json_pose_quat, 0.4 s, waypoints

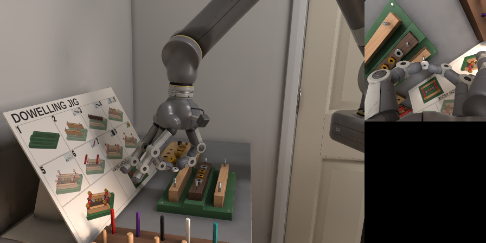R 617 -23 960, 7 3 -100, 93 36 8, 12, tips 0 -20 158, 30 113 165, 0 16 160, -30 115 165. Base. Camera 743 673 1243, -20 -95 -23, -98 20 2
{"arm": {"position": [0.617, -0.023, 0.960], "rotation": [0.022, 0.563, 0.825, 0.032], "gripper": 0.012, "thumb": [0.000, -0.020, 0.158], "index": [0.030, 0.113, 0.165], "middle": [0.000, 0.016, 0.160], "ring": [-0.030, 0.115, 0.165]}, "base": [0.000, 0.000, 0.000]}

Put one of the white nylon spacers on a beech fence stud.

{"arm": {"position": [0.616, -0.023, 0.939], "gripper": 0.000, "thumb": [0.000, -0.018, 0.157], "index": [0.030, 0.113, 0.166], "middle": [0.000, 0.014, 0.159], "ring": [-0.030, 0.119, 0.162]}}
